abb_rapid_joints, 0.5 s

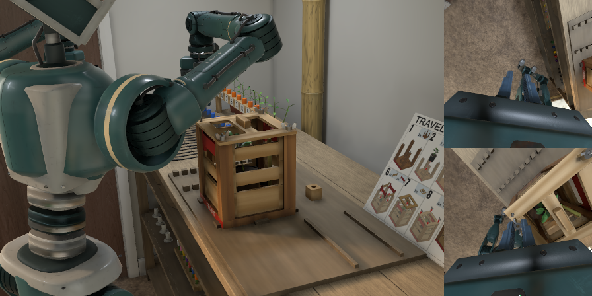R joints 114 14 -99 83 114 -91 39, 463 -17 313, -1 0 -100, 47 -88 -1, 16. L joints 127 85 -98 120 109 -113 56, 315 380 328, -1 0 -100, 30 -96 0, 22. Torso joints 470. Base. Camera -556 -861 638, 75 58 -33, 60 -80 -4
T_ROB_R: MoveAbsJ [114.5,14.3,-98.7,82.7,114.2,-90.8,38.5], vmax, fine, tool0;
T_ROB_R: g_MoveTo 15.6;
T_ROB_L: MoveAbsJ [127.4,84.7,-98.3,119.6,108.7,-113.2,55.8], vmax, fine, tool0;
T_ROB_L: g_MoveTo 22.5;
Set_torso [470.1];
Set_base [0.0,0.0,0.0];

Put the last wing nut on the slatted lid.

T_ROB_R: MoveAbsJ [113.0,12.4,-98.6,81.8,113.0,-89.6,37.2], vmax, fine, tool0;
T_ROB_R: g_MoveTo 0.0;
Set_base [0.0,-0.1,0.0];
